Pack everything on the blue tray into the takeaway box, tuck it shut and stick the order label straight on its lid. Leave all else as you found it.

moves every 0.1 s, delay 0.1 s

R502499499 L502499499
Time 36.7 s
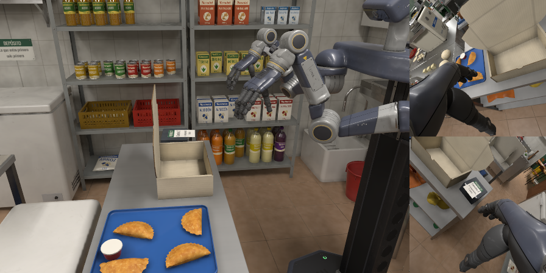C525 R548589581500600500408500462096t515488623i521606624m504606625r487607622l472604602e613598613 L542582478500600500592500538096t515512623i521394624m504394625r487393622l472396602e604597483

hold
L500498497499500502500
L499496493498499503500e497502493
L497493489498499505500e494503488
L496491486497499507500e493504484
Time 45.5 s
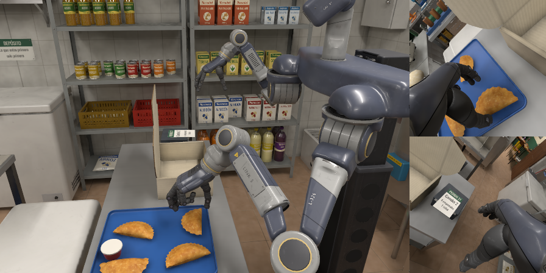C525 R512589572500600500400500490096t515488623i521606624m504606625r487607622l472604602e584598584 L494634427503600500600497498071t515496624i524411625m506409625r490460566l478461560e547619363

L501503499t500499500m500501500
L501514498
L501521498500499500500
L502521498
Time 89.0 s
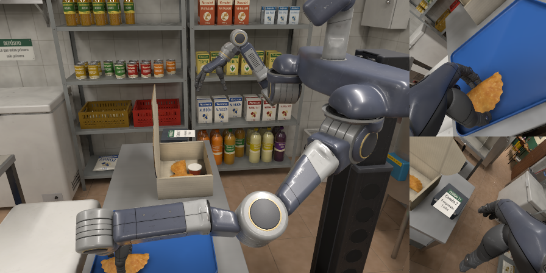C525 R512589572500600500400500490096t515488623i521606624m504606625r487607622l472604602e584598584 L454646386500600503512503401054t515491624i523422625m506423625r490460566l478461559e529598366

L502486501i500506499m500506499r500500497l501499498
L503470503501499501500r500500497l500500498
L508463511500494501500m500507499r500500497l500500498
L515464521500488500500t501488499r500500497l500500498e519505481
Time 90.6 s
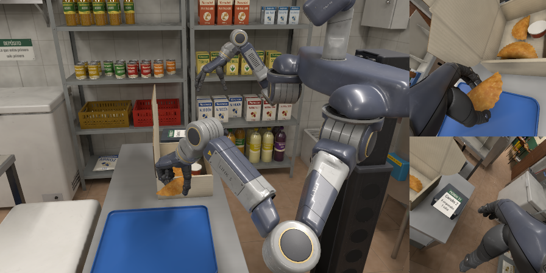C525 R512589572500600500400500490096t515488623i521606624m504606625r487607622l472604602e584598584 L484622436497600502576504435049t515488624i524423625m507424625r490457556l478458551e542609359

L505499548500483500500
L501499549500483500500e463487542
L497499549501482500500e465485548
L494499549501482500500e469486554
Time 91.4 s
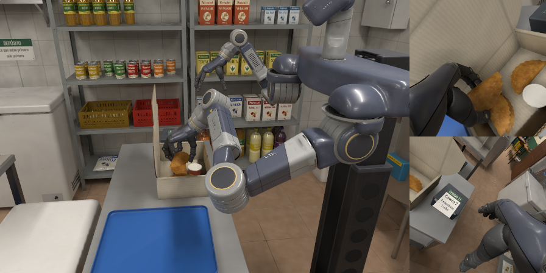C525 R512589572500600500400500490096t515488623i521606624m504606625r487607622l472604602e584598584 L483623479497600500598503481049t515488624i524423625m507424625r490457556l478458551e516599400

L493498550500483500500
L494499547500484501500
L497499530501490501500
L500499510
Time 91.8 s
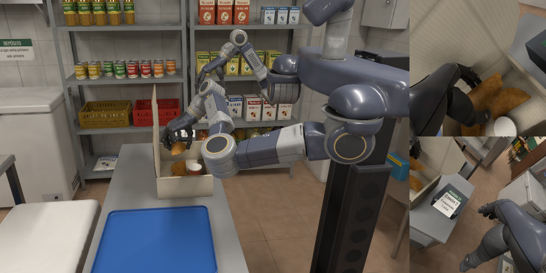C525 R512589572500600500400500490096t515488623i521606624m504606625r487607622l472604602e584598584 L479623501497600499600503507049t515488624i524423625m507424625r490457556l478458551e515593427

hold
hold
hold
hold
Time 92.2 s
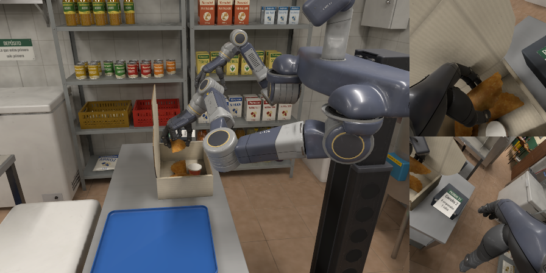C525 R512589572500600500400500490096t515488623i521606624m504606625r487607622l472604602e584598584 L479622504497600500599503510049t515488624i524423625m507424625r490457556l478458551e516593430

hold
L501499500
hold
hold
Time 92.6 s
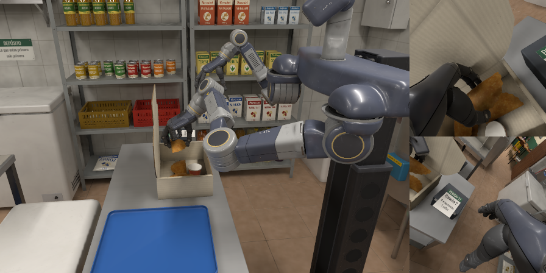C525 R512589572500600500400500490096t515488623i521606624m504606625r487607622l472604602e584598584 L479623504497600500599503510049t515488624i524423625m507424625r490457556l478458551e516593430

L501499499
hold
L501506499
L502521499e501506499
L502531499e503512498
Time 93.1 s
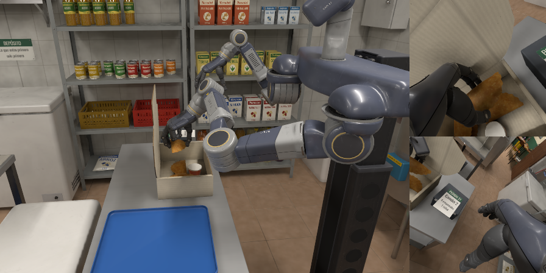C525 R512589572500600500400500490096t515488623i521606624m504606625r487607622l472604602e584598584 L479624504497600500599503510049t515488624i524423625m507424625r490457556l478458551e516593430

L501532499
L501527499
L502519499
L502511499
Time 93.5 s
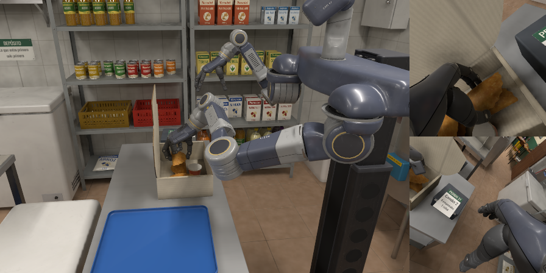C525 R512589572500600500400500490096t515488623i521606624m504606625r487607622l472604602e584598584 L479637504497600500599503510049t515488624i524423625m507424625r490457556l478458551e518599429

L501504499
hold
hold
hold
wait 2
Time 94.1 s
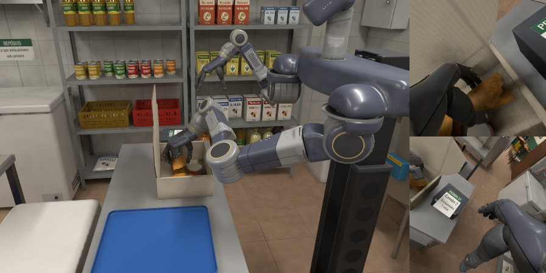C525 R512589572500600500400500490096t515488623i521606624m504606625r487607622l472604602e584598584 L479640504496600500599503510049t515488624i524423625m507424625r490457556l478458551e518601429

L501499498
hold
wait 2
R494504493499500507500t500507501i500493501m500492500r500493500l500495503 Lt500494500i500503500m499503499
R486508487499500513500t500512501i500488501m500488500r500488500l500491505 Lt500499500i500501500m500501500
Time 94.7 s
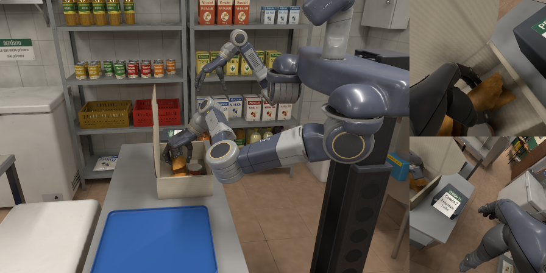C525 R512589572500600500400500490096t515488623i521606624m504606625r487607622l472604602e584598584 L479640504496600500599503510049t515488624i524423625m507424625r490457556l478458551e518601429

R483510484499500516500t500512501i500487501m500488500r500488500l501491504 Lt500501500i500499500m500499500
R483510484498500516500t500511500i500490500m500489500r500488500l501490504e493539480 L501496499t500502500i500497500m500497500
R484510484498500516500t500510501i500496500m500497500r500494500l500495502e488543475 L501477499t500503500i500496500m500496500
R484510484499500516500t500502500m500498500r500498500l500497501e485544469 L502458498t500506500i500492500m500491500r500501502l500501501
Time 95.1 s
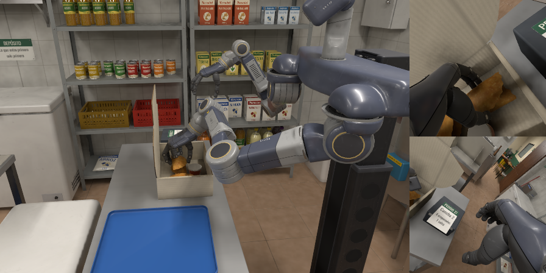C525 R504593566479598498403478490074t515502624i521590626m504592625r488592622l473593608e583612578 L479640504496600500599503510053t515490624i524421625m506422625r490457556l478458551e518601429

R484510485499500516500t500508500i500497500m500497500r500499500e484544463 L504455489501500501500t500504500m500492500r500502504l501502503
R483510485498500516500t501521498i500489500m500493500e485542458 L507462477504499501500r500503505l501503504
R483511484498500516500t500503500i500498500m500498500e488539454 L510472463507499502500r500501506l501501505
R483511483499500515500t500492500i500503500r500499500e495534452 L513479453508499503500t500499500e496509452
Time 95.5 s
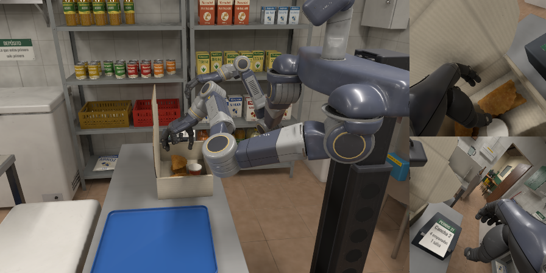C525 R495598560456590495411455491056t515515625i521585626m504587625r488589622l473590609e576631562 L480623500495600503599504510066t515494624i524413625m506413625r490459560l479460554e515595425

R484511483499500515500 L514482450509500503500r500500504l500500503e501512449
R484511484498500516500 L515483450509500503500e506514451
R483511485498500516500 L515483450509499503500l500500502e510514452
R483511485498500516500 L515483451509499502500r500500501e513513453
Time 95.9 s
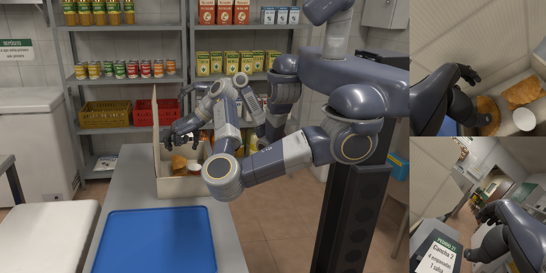C525 R487602553436577494424436493065t515507625i521587626m504587625r488588622l473590609e575644540 L485614479490598517599508512066t515494624i524413625m506413625r490460565l479461558e515600403

R483512485498500516500 L514484451509500502500
R484511486499500515500 L513485453508500503500
R491506491500500509500 L509490471505499502500
L504496491
